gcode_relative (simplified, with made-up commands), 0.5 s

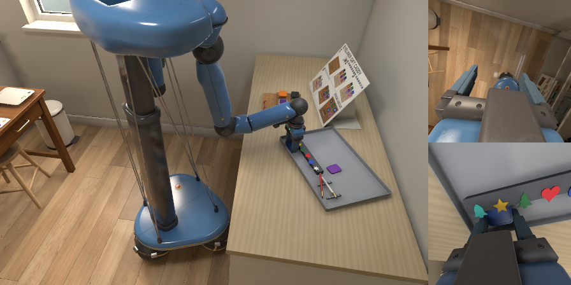R 387 -434 856, 1 -1 -100, -48 -88 0, 55. L 244 498 962, 14 25 -96, 70 -71 -8, 94. Base. Camera -569 -1019 1840, 48 57 -67, 76 -65 -1

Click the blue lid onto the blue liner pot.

T1 G91 G1 X-2.1 Y4.3 Z0.6 A-0.1 B-0.1 C-7.9 S44.3
